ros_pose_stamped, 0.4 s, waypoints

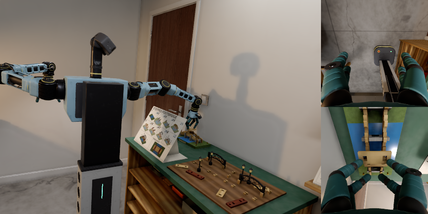R 144 -788 121, 17 2 -98, -5 100 1, 50, tips 19 -32 131, 19 34 131, -19 16 128, -19 -16 128. L 449 208 280, 0 0 -100, 0 -100 0, 112, tips 19 66 131, 19 -66 131, -19 -66 131, -19 66 131. Base. Camera -1185 312 567, 84 -51 -18, -50 -86 9
right_pose: {position: {x: 0.1443, y: -0.7880, z: 0.1207}, orientation: {x: -0.025, y: 0.996, z: 0.005, w: 0.088}}
right_gripper: {position: 0.0502}
right_thumb: {thumb_x: 0.0190, thumb_y: -0.0325, thumb_z: 0.1308}
right_index: {index_x: 0.0186, index_y: 0.0340, index_z: 0.1312}
right_middle: {middle_x: -0.0186, middle_y: 0.0159, middle_z: 0.1279}
right_ring: {ring_x: -0.0186, ring_y: -0.0161, ring_z: 0.1278}
left_pose: {position: {x: 0.4492, y: 0.2083, z: 0.2796}, orientation: {x: -1.000, y: -0.001, z: 0.000, w: 0.001}}
left_gripper: {position: 0.1117}
left_thumb: {thumb_x: 0.0186, thumb_y: 0.0661, thumb_z: 0.1310}
left_index: {index_x: 0.0186, index_y: -0.0661, index_z: 0.1310}
left_middle: {middle_x: -0.0186, middle_y: -0.0661, middle_z: 0.1310}
left_ring: {ring_x: -0.0186, ring_y: 0.0661, ring_z: 0.1310}
base: {forward: 0.0000, left: 0.0000, turn_left: 0.000}

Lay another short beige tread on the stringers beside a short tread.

right_pose: {position: {x: 0.1441, y: -0.7878, z: 0.1152}, orientation: {x: -0.024, y: 0.996, z: 0.004, w: 0.088}}
right_gripper: {position: 0.0352}
right_thumb: {thumb_x: 0.0190, thumb_y: -0.0220, thumb_z: 0.1286}
right_index: {index_x: 0.0186, index_y: 0.0160, index_z: 0.1272}
right_middle: {middle_x: -0.0186, middle_y: 0.0158, middle_z: 0.1280}
right_ring: {ring_x: -0.0186, ring_y: -0.0162, ring_z: 0.1277}
left_pose: {position: {x: 0.4495, y: 0.2083, z: 0.2794}, orientation: {x: -1.000, y: -0.001, z: 0.000, w: 0.001}}
